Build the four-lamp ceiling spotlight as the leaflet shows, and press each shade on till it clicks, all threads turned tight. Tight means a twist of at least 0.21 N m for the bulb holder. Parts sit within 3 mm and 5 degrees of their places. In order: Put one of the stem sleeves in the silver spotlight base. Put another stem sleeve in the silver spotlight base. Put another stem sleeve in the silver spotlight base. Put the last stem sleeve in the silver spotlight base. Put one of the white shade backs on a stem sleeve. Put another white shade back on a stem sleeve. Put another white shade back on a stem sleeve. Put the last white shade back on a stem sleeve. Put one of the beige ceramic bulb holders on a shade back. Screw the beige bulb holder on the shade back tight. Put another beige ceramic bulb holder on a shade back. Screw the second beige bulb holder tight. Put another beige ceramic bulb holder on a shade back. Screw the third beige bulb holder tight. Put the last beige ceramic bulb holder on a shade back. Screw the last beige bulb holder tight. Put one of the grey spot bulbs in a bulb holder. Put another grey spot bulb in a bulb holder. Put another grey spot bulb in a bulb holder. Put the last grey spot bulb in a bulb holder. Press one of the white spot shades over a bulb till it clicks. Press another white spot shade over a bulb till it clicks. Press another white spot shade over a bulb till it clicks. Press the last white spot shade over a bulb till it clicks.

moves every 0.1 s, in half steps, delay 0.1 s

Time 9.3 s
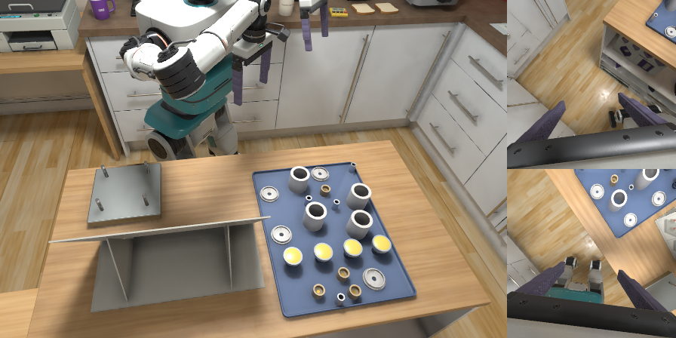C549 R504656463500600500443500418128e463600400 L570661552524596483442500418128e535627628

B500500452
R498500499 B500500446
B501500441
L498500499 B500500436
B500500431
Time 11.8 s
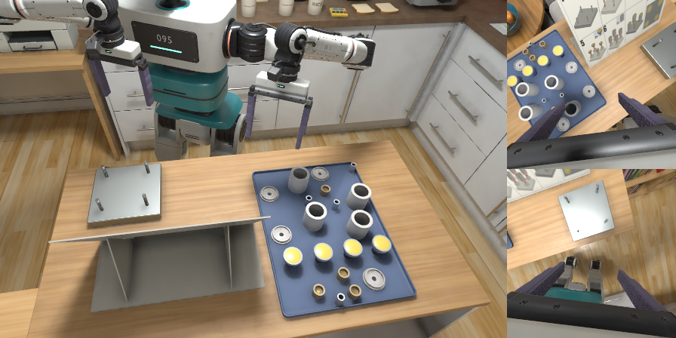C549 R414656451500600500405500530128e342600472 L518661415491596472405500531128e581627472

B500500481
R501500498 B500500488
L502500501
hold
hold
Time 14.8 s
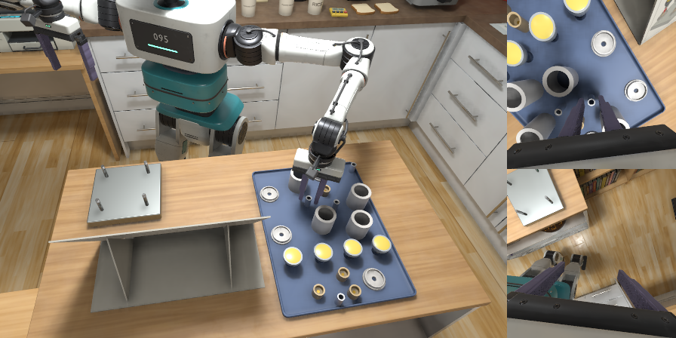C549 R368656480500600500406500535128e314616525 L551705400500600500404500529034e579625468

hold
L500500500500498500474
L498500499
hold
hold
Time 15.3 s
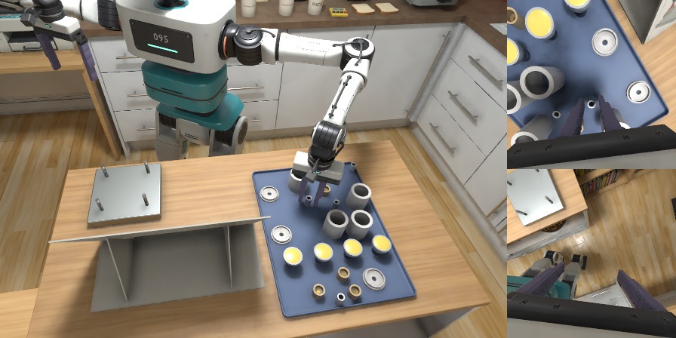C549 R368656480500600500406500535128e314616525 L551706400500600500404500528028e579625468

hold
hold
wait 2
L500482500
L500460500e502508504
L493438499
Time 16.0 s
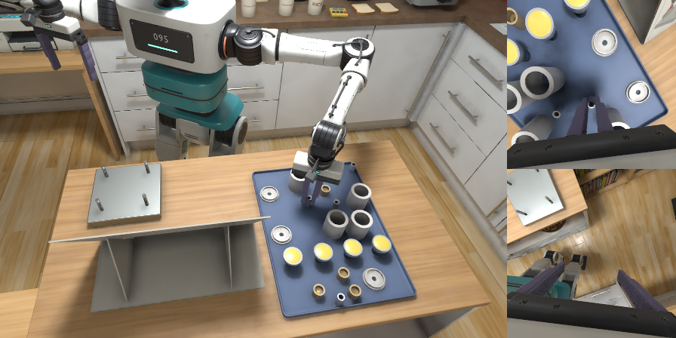C549 R368656480500600500406500535128e314616525 L551703400500600500404500528016e580625469

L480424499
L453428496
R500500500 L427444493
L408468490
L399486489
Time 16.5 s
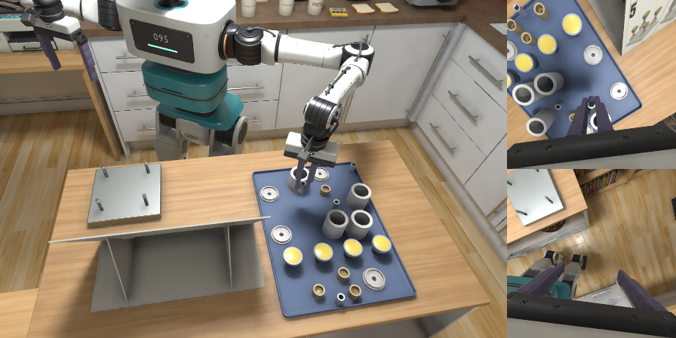C549 R368656480500600500406500535128e314616525 L539686399500600500404500528016e577627461

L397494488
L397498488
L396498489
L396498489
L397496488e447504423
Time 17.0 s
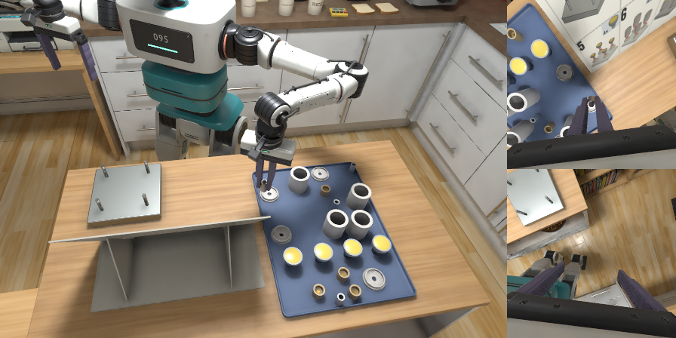C549 R368656480500600500406500535128e314616525 L511685396500600500404500528016e567631440

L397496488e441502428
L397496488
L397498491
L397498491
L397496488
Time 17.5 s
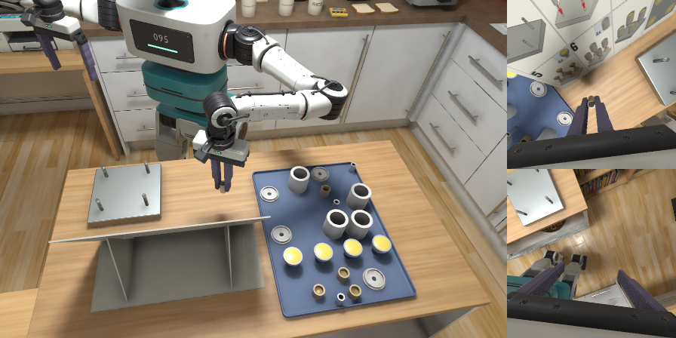C549 R368656480500600500406500535128e314616525 L483684394500600500404500528016e547632421

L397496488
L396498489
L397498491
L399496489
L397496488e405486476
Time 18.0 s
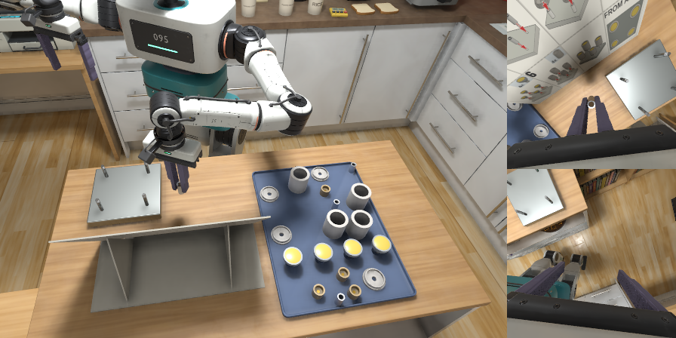C549 R368656480500600500406500535128e314616525 L454683391500600501404500528016e522632410

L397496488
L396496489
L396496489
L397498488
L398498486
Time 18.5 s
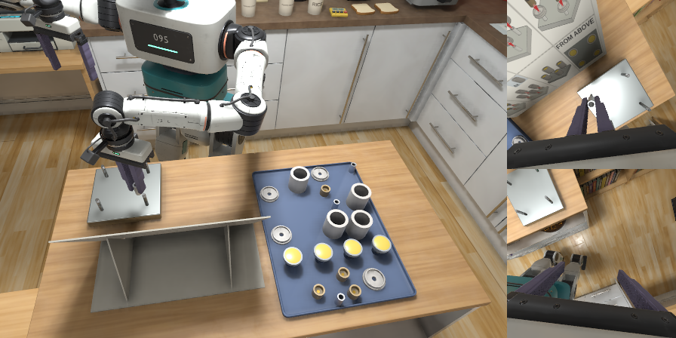C549 R368656480500600500406500535128e314616525 L426682388500600501404500528016e494629408

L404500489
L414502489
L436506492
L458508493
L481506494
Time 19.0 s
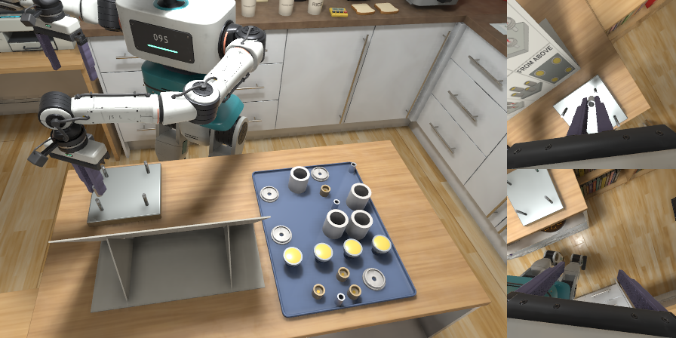C549 R368656480500600500406500535128e314616525 L404683386500600501404500528016e471627415

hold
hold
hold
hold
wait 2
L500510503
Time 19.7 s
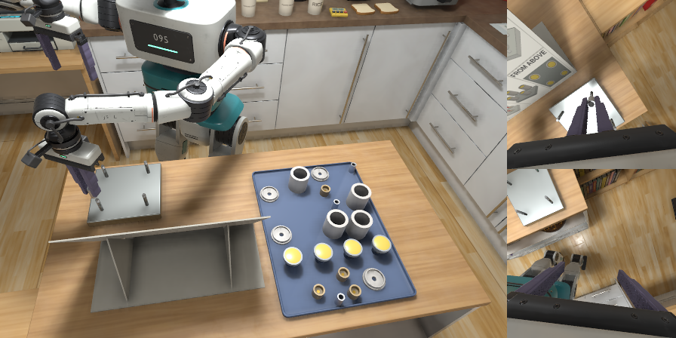C549 R368656480500600500406500535128e314616525 L402683386500600500404500528016e471627415

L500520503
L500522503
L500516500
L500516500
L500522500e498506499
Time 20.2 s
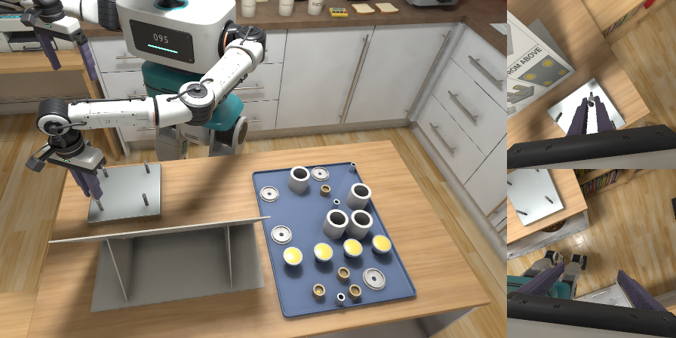C549 R368656480500600500406500535128e314616525 L403688386500600500404500528016e472630415

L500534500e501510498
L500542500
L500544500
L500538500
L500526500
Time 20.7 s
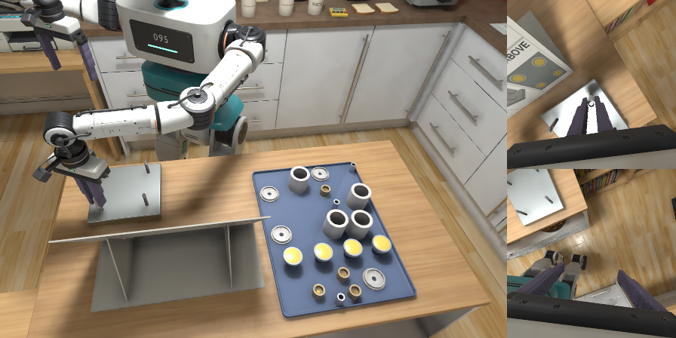C549 R368656480500600500406500535128e314616525 L403698386500600500404500528016e472635415

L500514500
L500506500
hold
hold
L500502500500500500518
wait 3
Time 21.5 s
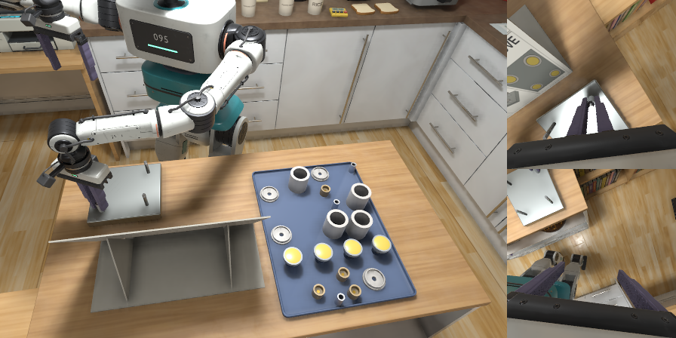C549 R368656480500600500406500535128e314616525 L403700386500600500404500528016e472636415

hold
L500500500
L500490500
L500472500
L504448501
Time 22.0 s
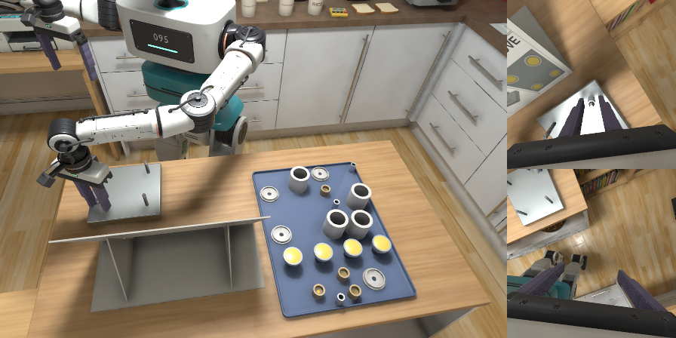C549 R368656480500600500406500535128e314616525 L403698386500600500404500528034e472635415

L513426500500502500500
L538432501
L574460506501502498500e579484473
L601486508501502498500e606498472
L610498507501502498500
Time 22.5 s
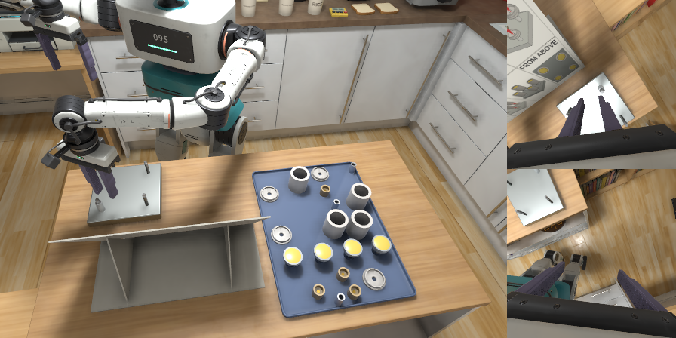C549 R368656480500600500406500535128e314616525 L417685387500600499405500530034e488629409

L610504510501504498500
L610506510
L608506509503502500500
L608506509503502500500
L608504509501504498500e601500521
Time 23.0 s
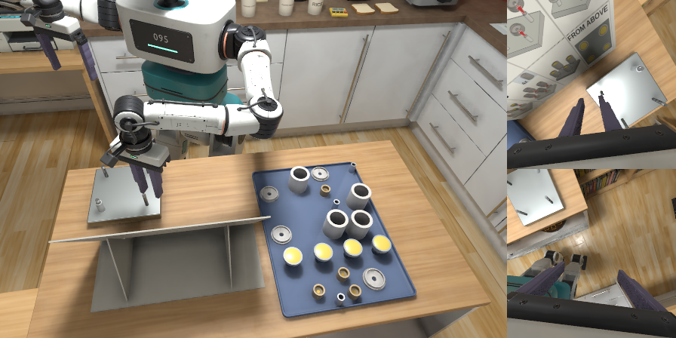C549 R368656480500600500406500535128e314616525 L446686389499600499405499532034e518633409

L610504510
L608506509501502498500
L608506509501502498500
L608504509501504498500
L608504509
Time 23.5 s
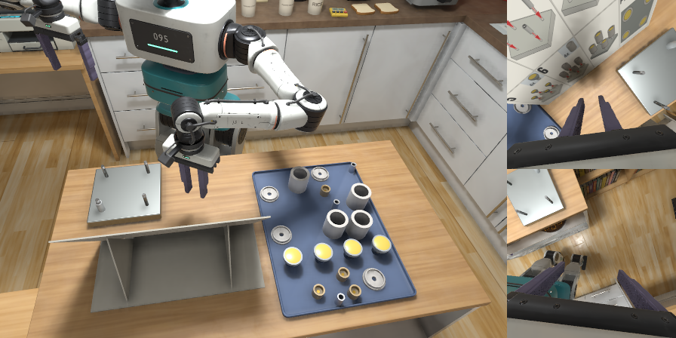C549 R368656480500600500406500535128e314616525 L476687391499600499406500535034e545633420

L608504509501502498500
L607502508501502498500
L607502508501504498500
L607502508
L608504509501502498500
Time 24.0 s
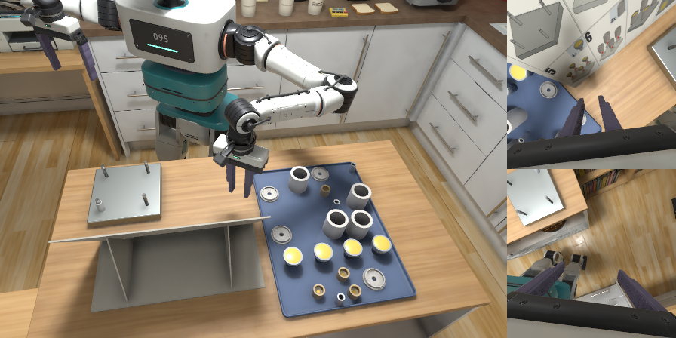C549 R368656480500600500406500535128e314616525 L505687393499600499407500538034e565631438

L608504509501502498500
L607504508501502498500
L607502508501504498500
L608502509
L608502509498502499500e524488561
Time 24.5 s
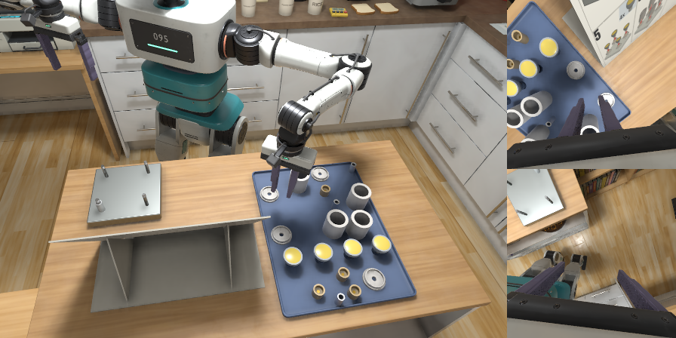C549 R368656480500600500406500535128e314616525 L535688395500600500408500540034e576627457

L607504508498502499500e518494555
L607504508500502500500
L604504508500502500500
L597504507500504497500
L580506505
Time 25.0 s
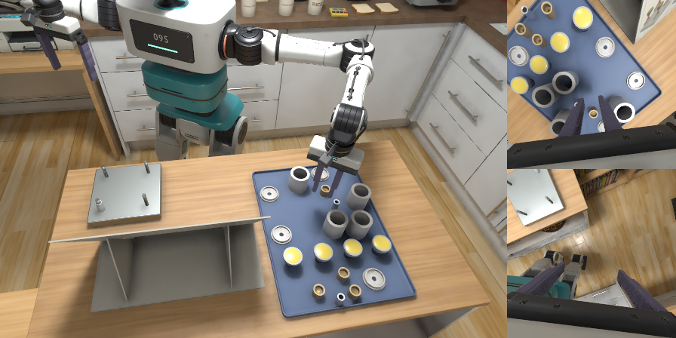C549 R368656480500600500406500535128e314616525 L564689397500600500410500543034e580625470

R500500500 L556512503
L531512503
L511506502
hold
L498500499
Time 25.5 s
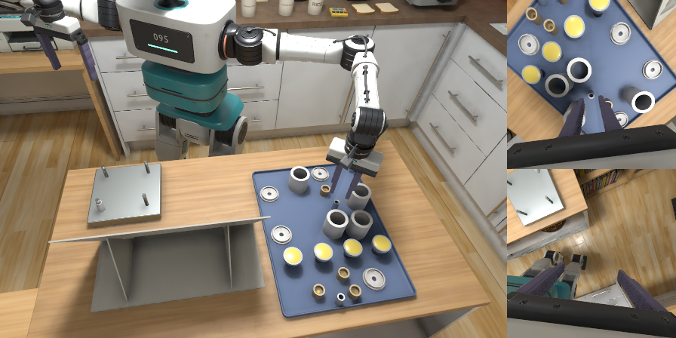C549 R368656480500600500406500535128e314616525 L572691397500600500410500543034e580624472

hold
hold
L501516498
L501536498
L500552500
L500558500
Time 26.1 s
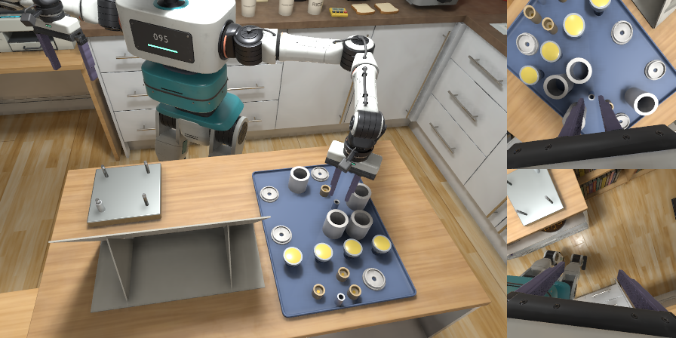C549 R368656480500600500406500535128e314616525 L572696397501600500410500543034e580624471

L500550500
L500536500
L500518500
hold
hold
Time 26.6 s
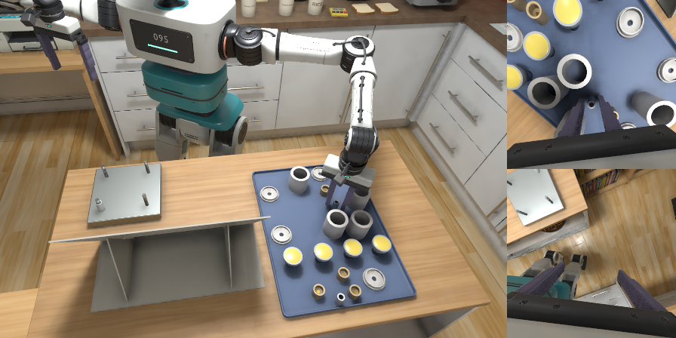C549 R368656480500600500406500535128e314616525 L572706397501600500410500543034e580624470

L500498500500500500474
hold
hold
hold
hold
hold
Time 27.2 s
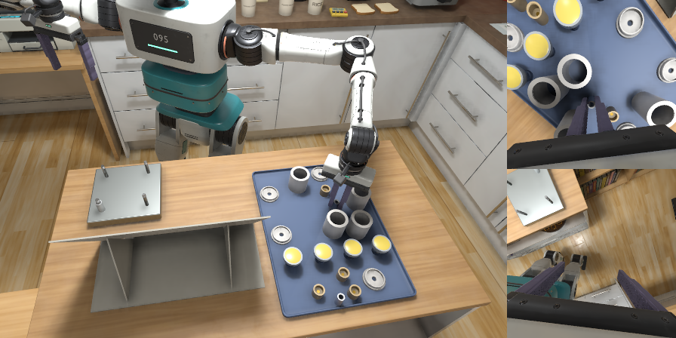C549 R368656480500600500406500535128e314616525 L572706397501600500410500543017e580624470

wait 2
L497482500
L492460501e502506507
L473442503
L449434507
L423444507
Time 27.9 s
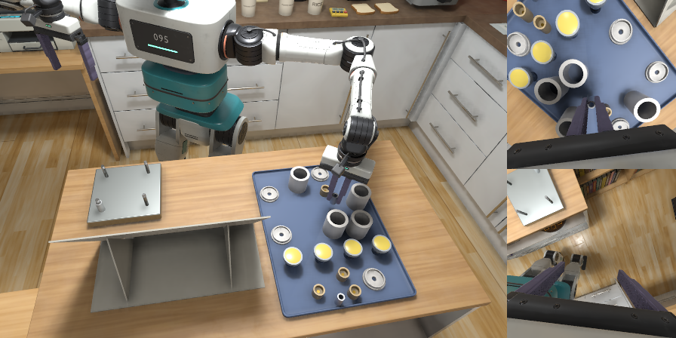C549 R368656480500600500406500535128e314616525 L566695398501600500410501543017e580625472

L404460510
L396476511
L393488511
L390494511
L390496511
